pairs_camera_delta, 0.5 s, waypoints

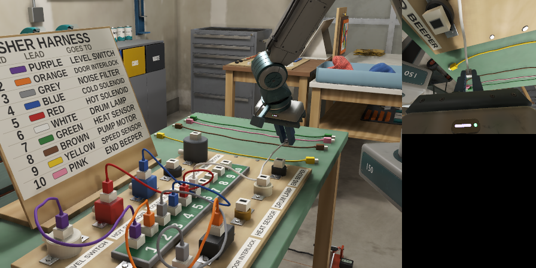R 224 13 1116, 32 69 65, -80 -17 57, 13. Base. Camera 417, 0 -95 -30

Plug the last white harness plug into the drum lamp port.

position x=-38 y=-58 z=-112 rotation rx=-29.5 ry=-9.1 rz=+16.3 grip=-13 | base forward=+0 left=+0 turn_left=+0.0
